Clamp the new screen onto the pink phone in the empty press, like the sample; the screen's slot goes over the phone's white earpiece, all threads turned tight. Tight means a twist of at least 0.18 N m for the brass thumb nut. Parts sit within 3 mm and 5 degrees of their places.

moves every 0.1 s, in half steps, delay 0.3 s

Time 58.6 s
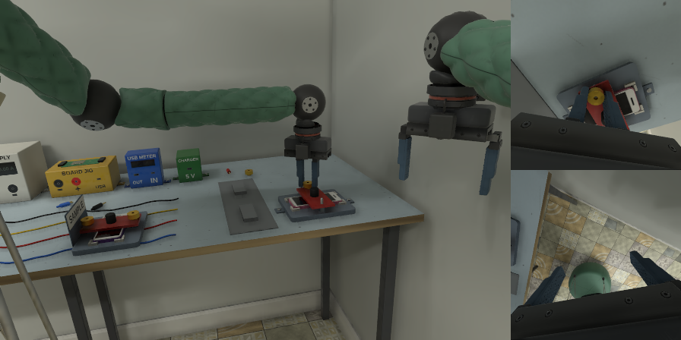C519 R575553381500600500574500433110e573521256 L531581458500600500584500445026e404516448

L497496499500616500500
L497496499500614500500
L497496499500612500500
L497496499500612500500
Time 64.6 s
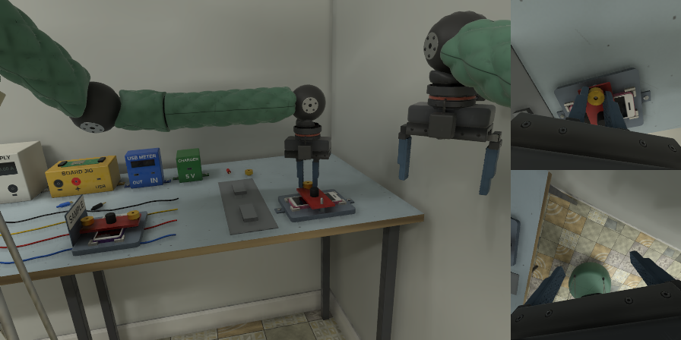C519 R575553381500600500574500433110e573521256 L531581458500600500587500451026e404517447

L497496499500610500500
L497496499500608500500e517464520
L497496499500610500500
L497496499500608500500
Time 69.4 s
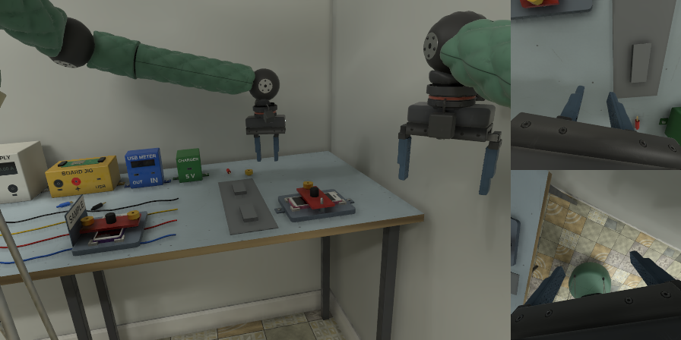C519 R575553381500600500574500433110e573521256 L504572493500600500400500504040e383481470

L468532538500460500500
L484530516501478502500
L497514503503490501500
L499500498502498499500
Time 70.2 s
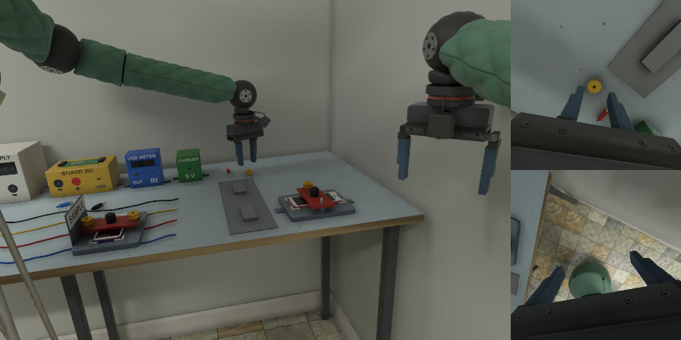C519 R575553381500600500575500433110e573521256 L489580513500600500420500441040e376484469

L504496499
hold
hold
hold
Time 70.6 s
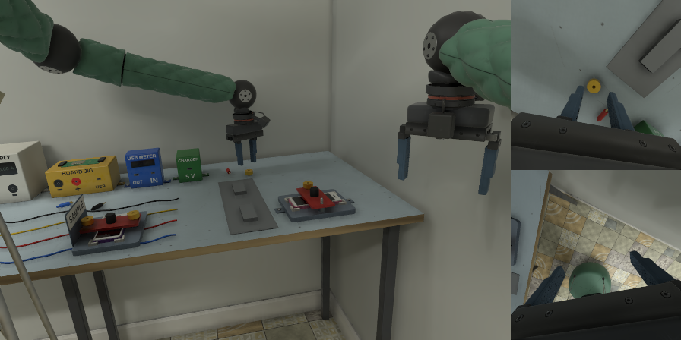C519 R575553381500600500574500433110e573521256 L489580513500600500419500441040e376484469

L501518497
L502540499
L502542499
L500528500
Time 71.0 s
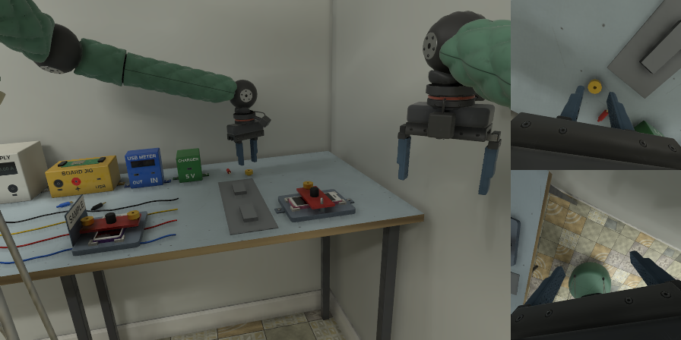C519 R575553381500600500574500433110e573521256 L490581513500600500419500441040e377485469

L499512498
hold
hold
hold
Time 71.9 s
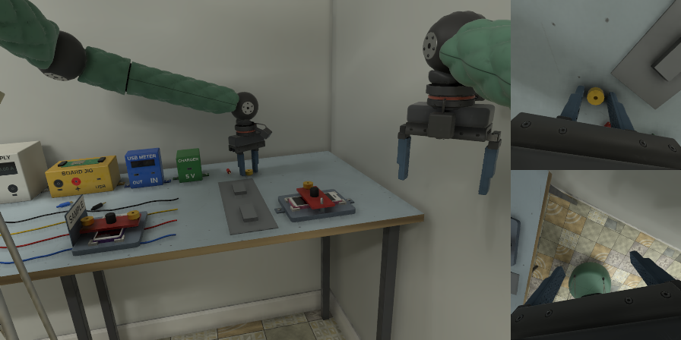C519 R575553381500600500574500433110e573521256 L490589513500600500419500441040e379489467

L499484498
L499466498e515488506
L504444488500488500500
L512424473500470500500
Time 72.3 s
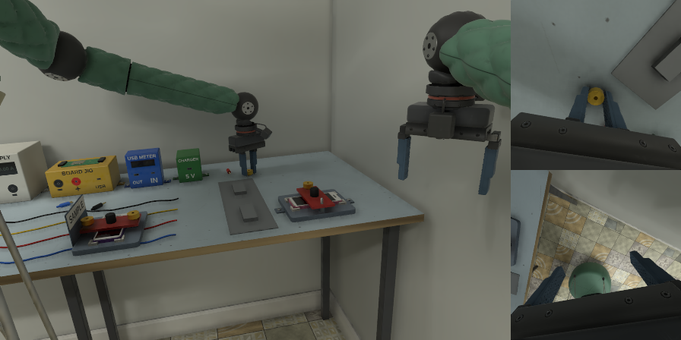C519 R575553381500600500574500433110e573521256 L490588513500600500419500441026e379488467

L527428449500454500500
L544452422500440500500
L554474404499428503500e542520492
L556488401499422503500e549526490
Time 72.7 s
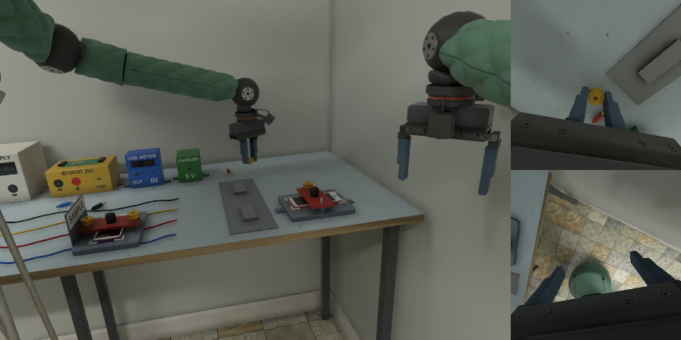C519 R575553381500600500574500433110e573521256 L492576509500600500429501429026e376484469

L556494401500418500500e549534484
L552498404500416500500e548540480
L550496410500418500500e550540479
L549498408500418500500e553542476
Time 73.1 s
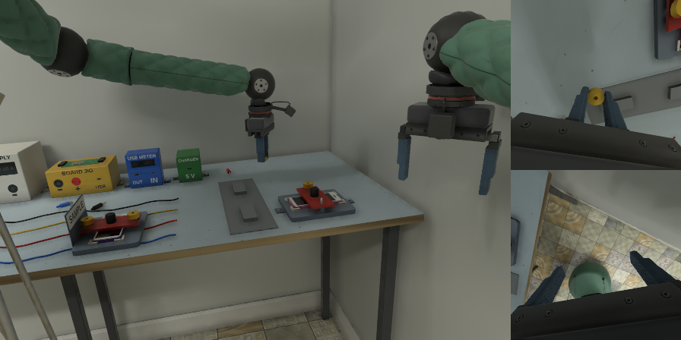C519 R575553381500600500574500433110e573521256 L505571486499600500484500401026e382488467

L552496409500418500500
L551496407500418500500
L554496402499420498500
L557498399499422498500
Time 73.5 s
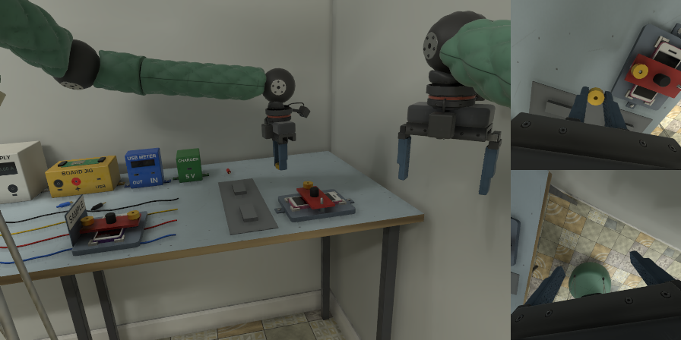C519 R575553381500600500574500433110e573521256 L517571467499600500545500411026e391497463

L552498404500434500500e567542461
L549502406500444500500e567538461
L540506430500462500500e554530467
L525516454500480500500
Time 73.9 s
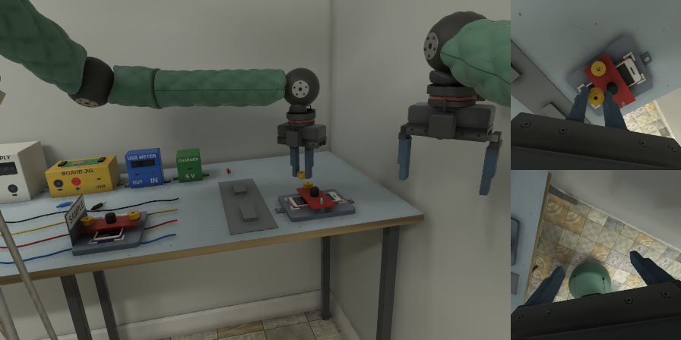C519 R575553381500600500574500433110e573521256 L528571448500600499584500445026e399505457

L509514476500492500500
L501504491499498498500
L497498499
hold
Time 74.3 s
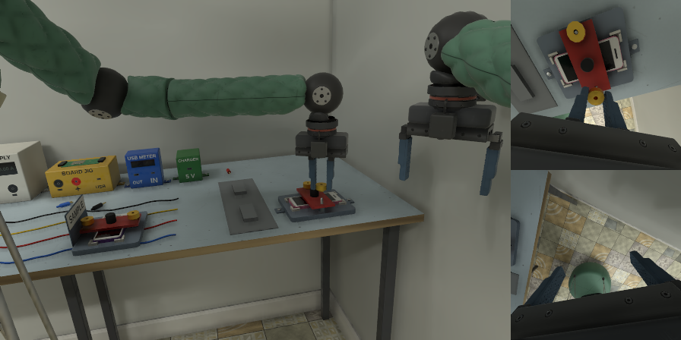C519 R575553380500600500575500433110e573521256 L535574434499600500594501467026e409512450

hold
hold
L498496501
L496496501
hold
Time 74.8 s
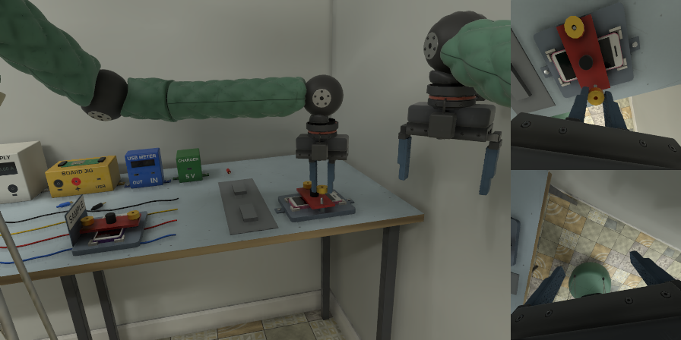C519 R575553381500600500574500433110e573521256 L535575433500600499594500467026e410513449

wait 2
L497504499
L497512499
L497512499
L498508501
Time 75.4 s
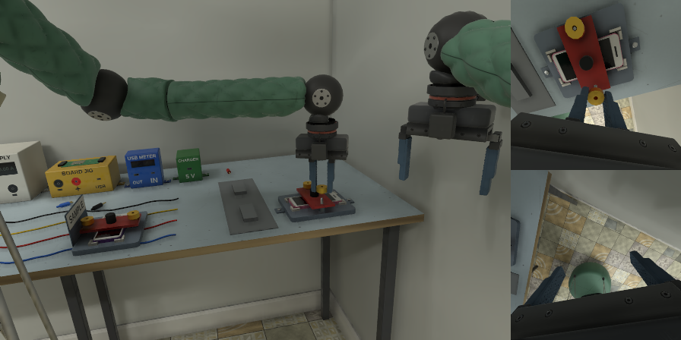C519 R575553381500600500574500433110e573521256 L535575434500600499594500467026e410513449

L496506501
L496506499
L497508499
L498508501
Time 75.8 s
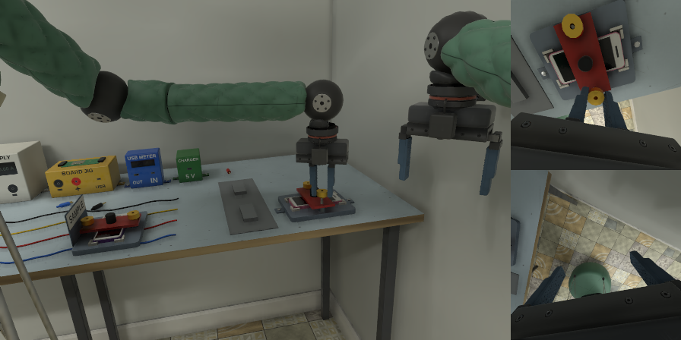C519 R575553381500600500574500433110e573521256 L535577434500600499594500467026e410514449

L498506501
L497502499
hold
hold
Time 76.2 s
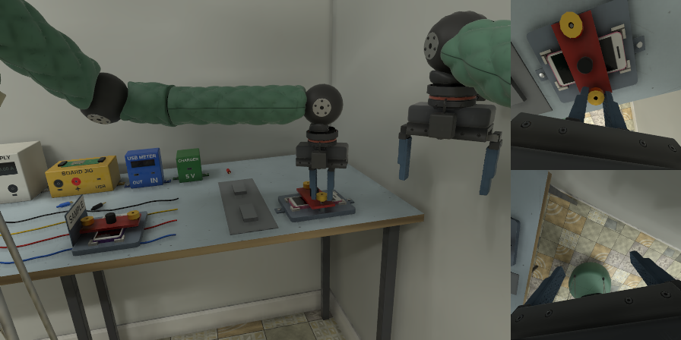C519 R575553381500600500574500433110e573521256 L535580434500600499594500467026e410515448

L497498499500546500500
L497498499500592500500e520464521
L497498499502608499500
L497498499502608499500
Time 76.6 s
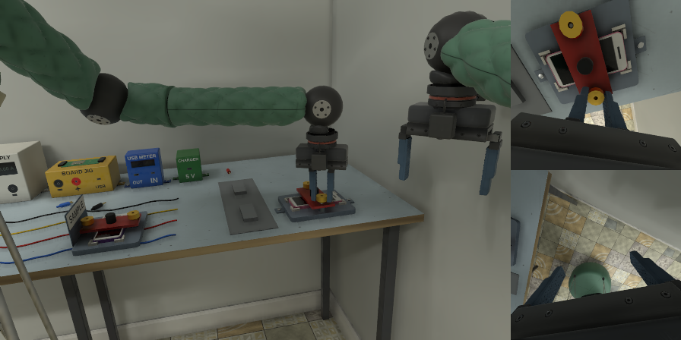C519 R575553381500600500574500433110e573521256 L535580434500600500589500454026e410513449

L497498499500608500500e522460520
L497498499500612500500
L497498499500610500500
L497498499500610500500
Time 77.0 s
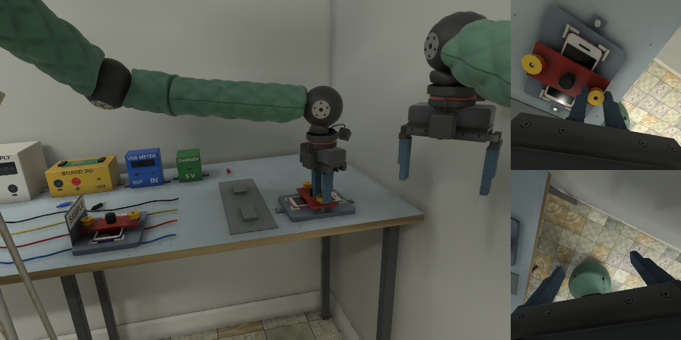C519 R575553381500600500574500433110e573521256 L535580434500600500526500404026e412504455

L498498501500608500500e519466513
L498498501500608500500
L498498501500608500500
L498498501500612500500e522468509
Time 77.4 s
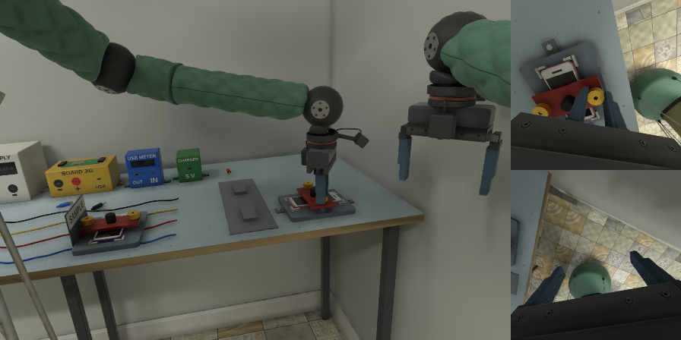C519 R575553381500600500574500433110e573521256 L535580434500600500455500411026e414498458

L498498501500610500500
L498498501500610500500
L498498501500610500500e523472505
L498498501500612500500
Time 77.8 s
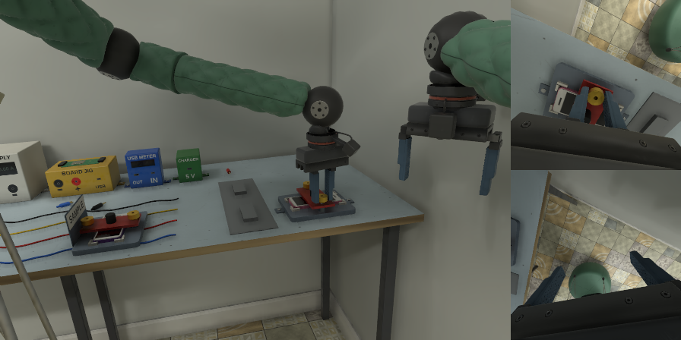C519 R575553380500600500574500433110e573521256 L535580433500600500401500484026e417488462

L498498501500610500500
L498498501499608498500e522478501
L500498500499610498500
L500498500500602500500
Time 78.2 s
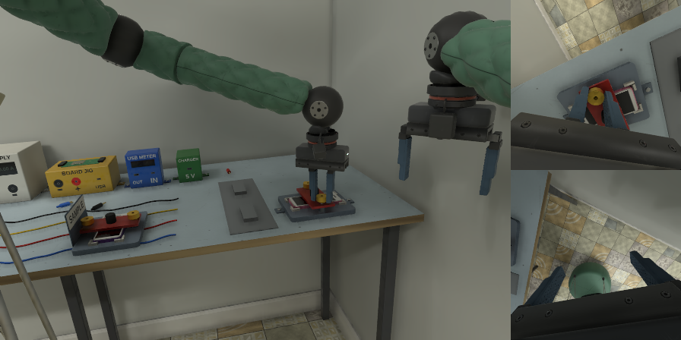C519 R575553381500600500574500433110e573522256 L535580434500600500422500563026e420482464

L500498500500562500500
hold
hold
L500498500499500498500
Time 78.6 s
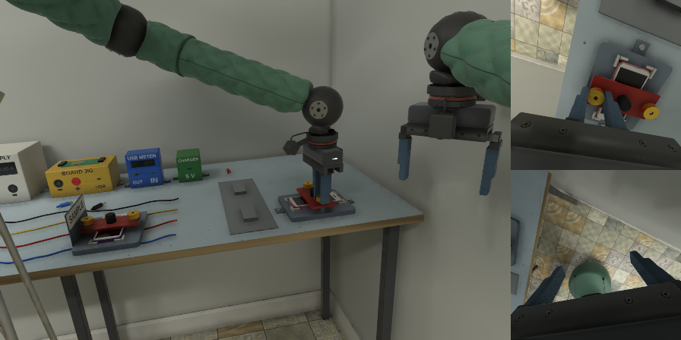C519 R575553381500600500574500433110e573521256 L535580434499600500479500598026e422477465

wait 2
L500498500500500500510
hold
L500498500499498498500
hold
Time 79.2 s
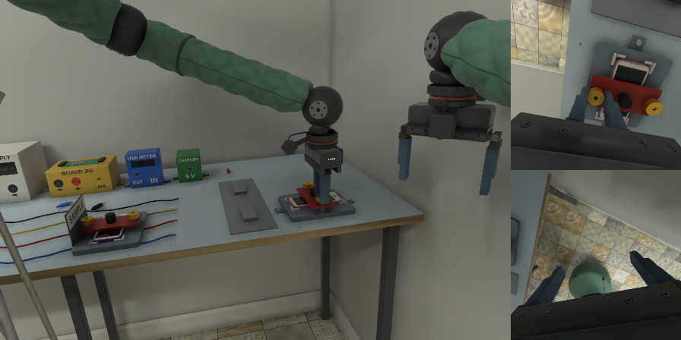C519 R575553381500600500574500433110e573521256 L535580434500600500481500598026e422477465

L497496499500492500500
L497496499500454500500e508512493
L497496499502410499500
L497498499502390499500
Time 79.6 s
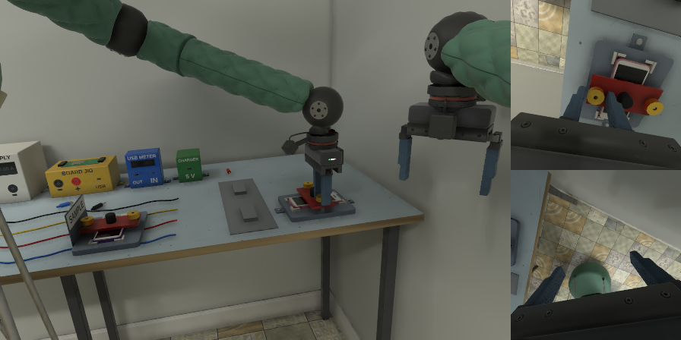C519 R575553381500600500574500433110e573521256 L535581434500600500480500598036e422477465

L497498499500390500500e496536487
L496498501500388500500
L498496501500392500500e497534486
L497498499500388500500
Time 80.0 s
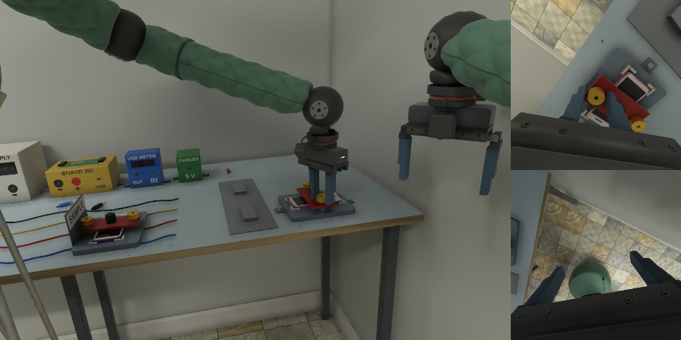C519 R575553380500600500574500433110e573521256 L535581433500600500424500565036e420482463

L498496501502388499500e499532485
L496498499500388500500
L498498501500388500500
L497500499500390500500e498536482
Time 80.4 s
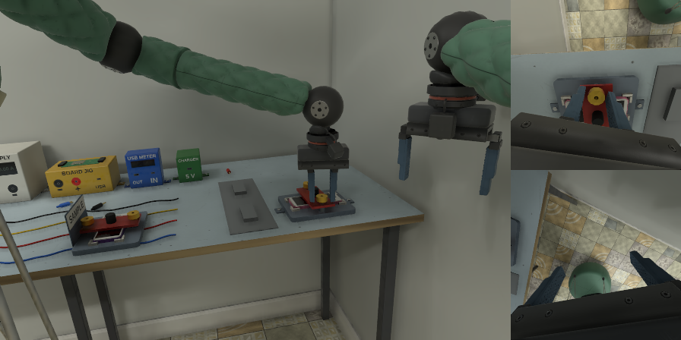C519 R575553381500600500574500433110e573521256 L535580434500600500401500487036e417489461

L497496499502390499500
L498496501502390499500
L497498499500390500500
L497498499500388500500e501538477
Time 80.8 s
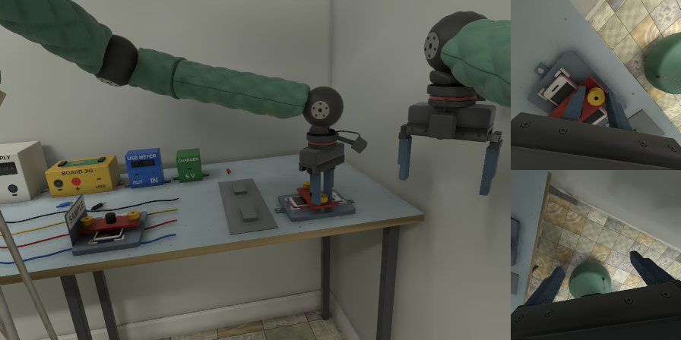C519 R575553381500600500574500433110e573521256 L535580434500600500444500417036e414496458

L497498499500390500500
L497498499500390500500
L497498499500386500500e501542472
L498496501502386499500
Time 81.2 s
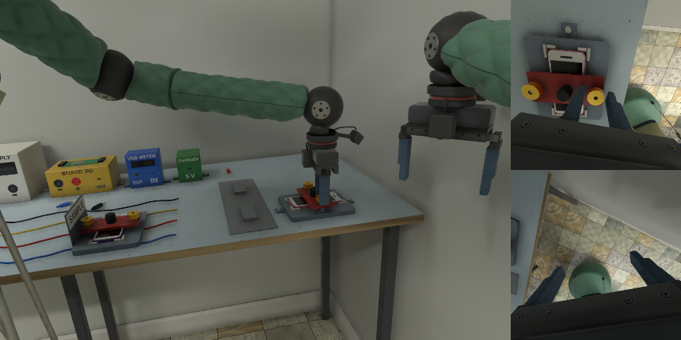C519 R575553381500600500574500433110e573521256 L535580434500600500525500403036e412504454

L498498501502386499500
L497498499500384500500e503546465
L497498499500386500500
L497498499502384499500
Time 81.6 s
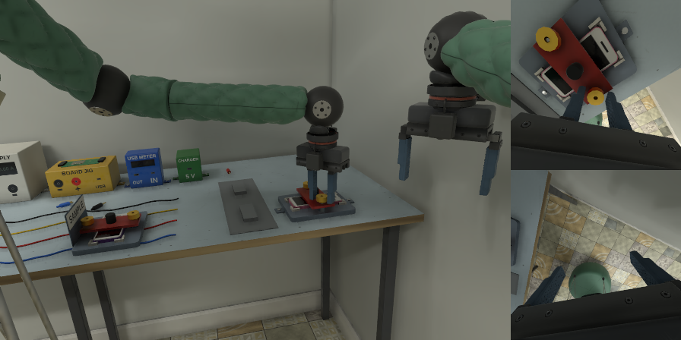C519 R575553381500600500574500433110e573521256 L535580434499600500584500446036e410511450

L497498499502386499500e506544456
L498498501502384499500
L498498501500382500500e509544453
L497498497500398500500
